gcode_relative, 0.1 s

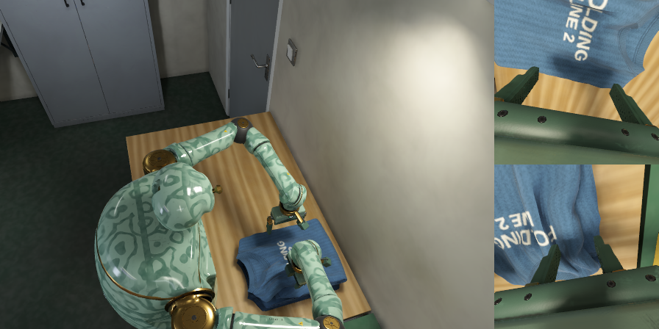R 415 -88 140, 0 5 -100, 0 -100 -5, 52. L 438 87 191, 0 0 -100, -100 -1 0, 110. Base. Camera 37 -512 1381, 23 59 -77, 95 -30 5

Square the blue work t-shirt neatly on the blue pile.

T1 G91 G1 X0.7 Y-1.4 Z-2.9 A2.0 B-0.1 C0.0 S48.3
